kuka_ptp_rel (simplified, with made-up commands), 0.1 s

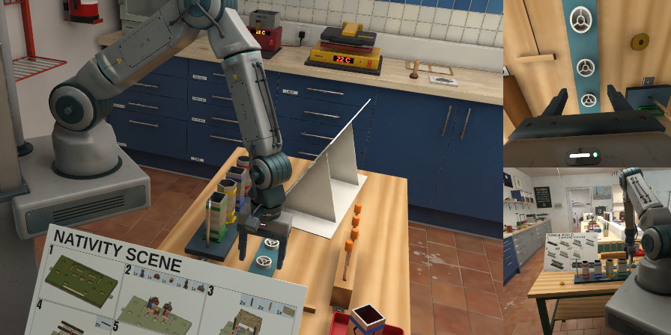R joints 45 45 -17 111 27 27 60, 310 -401 54, 0 0 -100, -63 77 -1, 76. Torso joints 575. Base. Camera -243 -1072 714, 54 71 -45, 82 -57 8

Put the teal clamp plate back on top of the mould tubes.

PTP_REL {A1 0.25, A2 0.62, A3 0.35, A4 -0.14, A5 0.23, A6 -0.52, A7 -0.18}
